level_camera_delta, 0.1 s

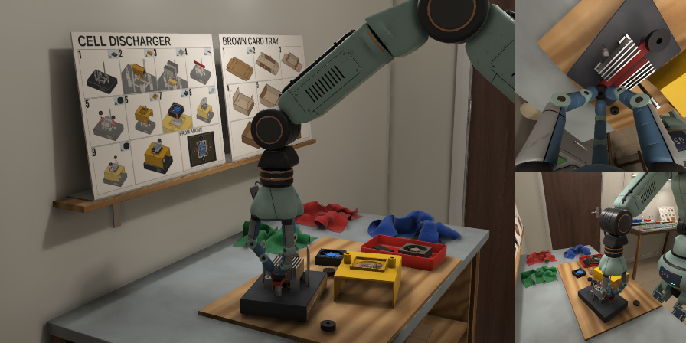R 32 392 1096, 0 100 -1, 100 0 -8, 14, tips 0 -13 147, 13 10 148, -13 8 148. Base. Camera 495, 0 20 98, 100 1 0

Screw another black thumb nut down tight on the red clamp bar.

R500499500500446500499t500500500i500497499m501498499 B500500500
